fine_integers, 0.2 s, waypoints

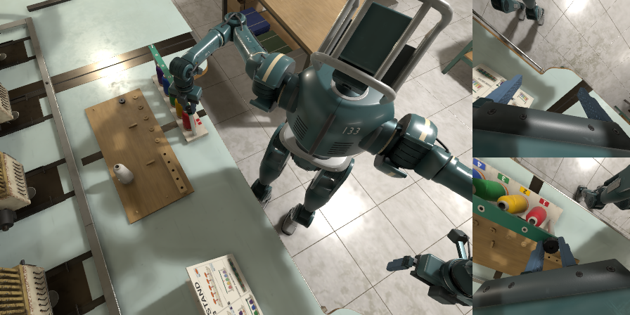R 159 -491 217, 0 0 -100, -24 97 0, 28. L 363 359 385, 0 0 -100, 0 100 0, 110. Base. Camera 623 -5 1068, -40 -22 -89, -53 85 3
15915,-49086,21659,-3803,31153,12,2771,36259,35897,38530,-2,-31413,21,11000,0,0,0

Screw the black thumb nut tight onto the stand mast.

15915,-49089,21566,-3532,31187,20,2188,36246,35873,38549,-1,-31414,20,11000,-10,-10,-1
